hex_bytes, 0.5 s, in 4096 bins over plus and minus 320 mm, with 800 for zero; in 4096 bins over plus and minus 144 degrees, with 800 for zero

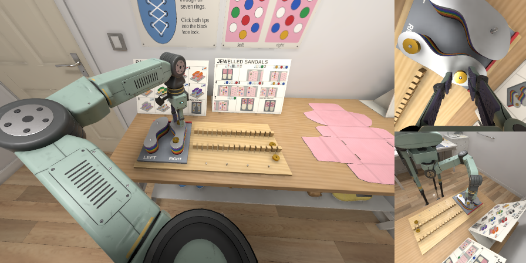R -83 400 475, 0 100 0, -51 0 86, 34. Base. Head 3 45. Camera 497, 0 71 71, 100 0 0

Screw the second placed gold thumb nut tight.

8028007FD7FF801951FF4800800800800800
